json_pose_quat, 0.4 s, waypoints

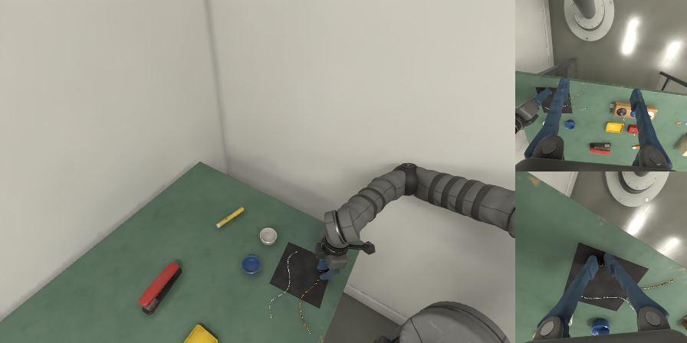R 472 -249 868, 0 0 -100, -29 96 0, 14. L 414 35 1076, 0 0 -100, 39 92 0, 124. Camera 595 129 1635, 16 -70 -69, -98 -21 -1
{"right": {"position": [0.472, -0.249, 0.868], "rotation": [0.000, -0.146, 0.989, -0.001], "gripper": 0.014}, "left": {"position": [0.414, 0.035, 1.076], "rotation": [0.000, -0.198, -0.980, 0.001], "gripper": 0.124}}

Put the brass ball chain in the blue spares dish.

{"right": {"position": [0.473, -0.250, 0.862], "rotation": [-0.001, -0.146, 0.989, 0.000], "gripper": 0.010}, "left": {"position": [0.415, 0.034, 1.076]}}
